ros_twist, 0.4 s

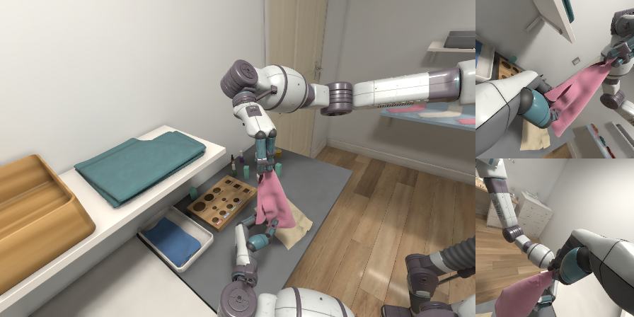R 715 144 401, -13 24 -96, -43 86 27, 0, tips 16 49 153, 30 58 153, 5 63 155. L 696 164 208, -59 -80 -9, -80 60 0, 0, tips 22 -52 150, 29 -69 153, 6 -68 153. Base. Camera 625 607 755, 28 -78 -57, -96 -28 -9

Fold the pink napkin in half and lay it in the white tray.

right_twist: {linear: {x: 0.029, y: -0.009, z: 0.009}, angular: {x: 0.04, y: 0.03, z: -0.55}}
right_gripper: {position: 0.000}
right_thumb: {thumb_x: 0.000, thumb_y: 0.000, thumb_z: 0.000}
right_index: {index_x: 0.000, index_y: 0.000, index_z: 0.000}
right_middle: {middle_x: 0.000, middle_y: 0.000, middle_z: 0.000}
left_twist: {linear: {x: -0.012, y: 0.021, z: 0.030}, angular: {x: 0.15, y: -0.13, z: 0.37}}
left_gripper: {position: 0.000}
left_thumb: {thumb_x: 0.000, thumb_y: 0.000, thumb_z: 0.000}
left_index: {index_x: 0.000, index_y: 0.000, index_z: 0.000}
left_middle: {middle_x: 0.000, middle_y: 0.000, middle_z: 0.000}
cmd_vel: {linear: {x: 0.000, y: 0.000}, angular: {z: 0.000}}
